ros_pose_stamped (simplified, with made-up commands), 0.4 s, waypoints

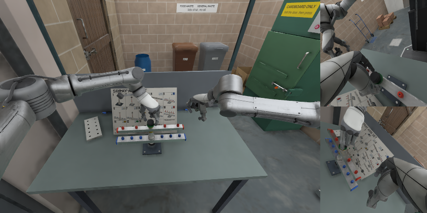R 626 -209 243, 0 1 -100, 88 47 1, 29, tips 15 19 122, 17 81 123, 7 47 80, -11 43 71. L 634 15 209, 0 2 -100, 51 86 2, 29, tips 14 -20 134, 16 -82 135, 7 -47 80, -11 -44 71. Base. Head -4 37. Camera 144 -6 671, 80 -5 -60, -6 -100 0
right_pose: {position: {x: 0.6264, y: -0.2094, z: 0.2427}, orientation: {x: 0.514, y: 0.858, z: 0.005, w: 0.000}}
right_gripper: {position: 0.0286}
right_thumb: {thumb_x: 0.0146, thumb_y: 0.0195, thumb_z: 0.1221}
right_index: {index_x: 0.0168, index_y: 0.0812, index_z: 0.1231}
right_middle: {middle_x: 0.0070, middle_y: 0.0473, middle_z: 0.0797}
right_ring: {ring_x: -0.0106, ring_y: 0.0432, ring_z: 0.0712}
left_pose: {position: {x: 0.6344, y: 0.0145, z: 0.2092}, orientation: {x: -0.266, y: -0.964, z: -0.011, w: 0.001}}
left_gripper: {position: 0.0286}
left_thumb: {thumb_x: 0.0135, thumb_y: -0.0195, thumb_z: 0.1338}
left_index: {index_x: 0.0160, index_y: -0.0818, index_z: 0.1354}
left_middle: {middle_x: 0.0067, middle_y: -0.0470, middle_z: 0.0801}
left_ring: {ring_x: -0.0106, ring_y: -0.0436, ring_z: 0.0712}
base: {forward: 0.0000, left: 0.0000, turn_left: 0.000}
head: {pan: -0.061, tilt: 0.639}

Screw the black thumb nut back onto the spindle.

right_pose: {position: {x: 0.6264, y: -0.2109, z: 0.2427}, orientation: {x: 0.514, y: 0.858, z: 0.004, w: 0.001}}
right_gripper: {position: 0.0292}
right_thumb: {thumb_x: 0.0150, thumb_y: 0.0195, thumb_z: 0.1221}
right_index: {index_x: 0.0169, index_y: 0.0807, index_z: 0.1230}
right_middle: {middle_x: 0.0070, middle_y: 0.0473, middle_z: 0.0795}
right_ring: {ring_x: -0.0106, ring_y: 0.0431, ring_z: 0.0712}
left_pose: {position: {x: 0.6354, y: 0.0137, z: 0.2097}, orientation: {x: 0.091, y: -0.996, z: -0.006, w: -0.001}}
left_gripper: {position: 0.0291}
left_thumb: {thumb_x: 0.0133, thumb_y: -0.0195, thumb_z: 0.1338}
left_index: {index_x: 0.0159, index_y: -0.0816, index_z: 0.1355}
left_middle: {middle_x: 0.0071, middle_y: -0.0467, middle_z: 0.0800}
left_ring: {ring_x: -0.0106, ring_y: -0.0439, ring_z: 0.0708}
base: {forward: -0.0007, left: -0.0006, turn_left: 0.000}
